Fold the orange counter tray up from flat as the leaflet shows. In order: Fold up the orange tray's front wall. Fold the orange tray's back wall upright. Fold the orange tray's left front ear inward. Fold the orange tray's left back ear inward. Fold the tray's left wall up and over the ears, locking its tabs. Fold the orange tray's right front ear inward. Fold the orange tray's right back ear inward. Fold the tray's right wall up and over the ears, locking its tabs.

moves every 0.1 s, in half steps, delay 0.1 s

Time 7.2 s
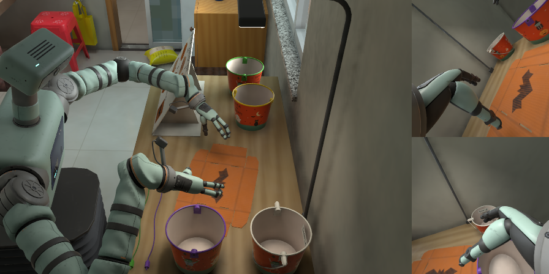C539 R498694446533559574584517449081t513490603i518589604m503590605e442700364 L507726531530593478431537562081t513510603i518411604m503411605e419699598

R455586634452470513500e580480615
R449578615446470504500e566468616
R448568592444472497500e551460613
R453560571444474488500e539458606
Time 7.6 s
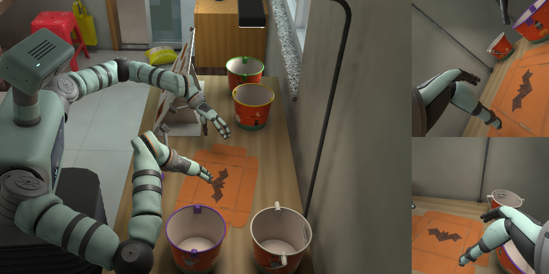C539 R489715474511585552592511463081t513490603i518589604m503590605e460695389 L507726532530593478431537562081t513510603i518411604m503411605e419699598

R462550550447476484500e527458596
R471538533452480480500e516460585
R480526521459484481500e507464572
R486518511467488483500e503472557
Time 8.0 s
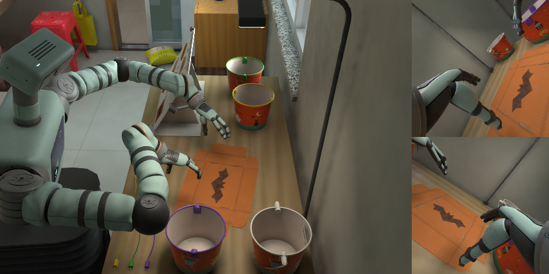C539 R481727486516597516597487480081t513490603i518589604m503590605e466685411 L507726532530593478431537562081t513510603i518411604m503411605e419699598

R493510504476490485500e501480539
R496504501485494489500
R498498500493498496500
R498498499
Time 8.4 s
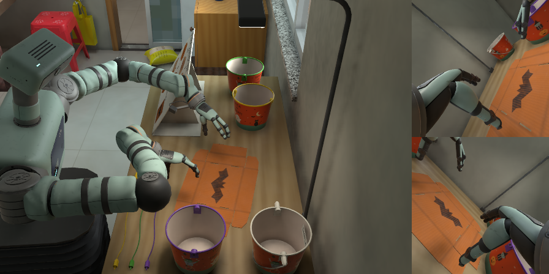C539 R480731487527596498596473491081t513490603i518589604m503590605e467680420 L507726532530593478431537562081t513510603i518411604m503411605e419699598

hold
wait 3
R497496497
R495494495
hold
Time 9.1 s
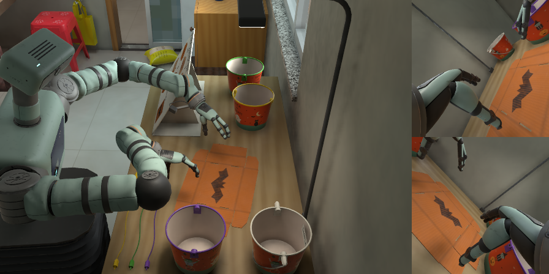C539 R480731487527596497596473491081t513490603i518589604m503590605e467679421 L507726532530593478431537562081t513510603i518411604m503411605e419699598

hold
hold
E509504
E532515
E563530
